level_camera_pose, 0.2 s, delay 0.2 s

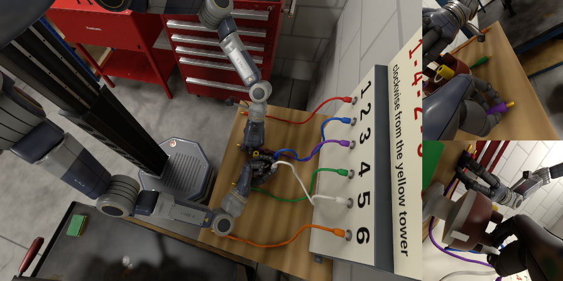R 119 654 202, 97 1 24, -23 -21 95, 8, tips 10 37 123, 24 59 125, 6 62 126, -10 43 56, -22 42 51. L 49 771 334, -9 100 1, 13 0 99, 9, tips 15 -36 123, 28 -59 125, 0 -60 124, -9 -40 60, -21 -39 54. Base. Camera 1586, -11 90 43, 99 13 0
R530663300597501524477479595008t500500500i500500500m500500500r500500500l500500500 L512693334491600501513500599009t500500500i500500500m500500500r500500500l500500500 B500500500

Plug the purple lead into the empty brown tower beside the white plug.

R530663301597505522478494597000t516552459i494470483m498467479l500499500 L513693333491600501513500599000t508454471i492525488m505523487r500499497l500499498
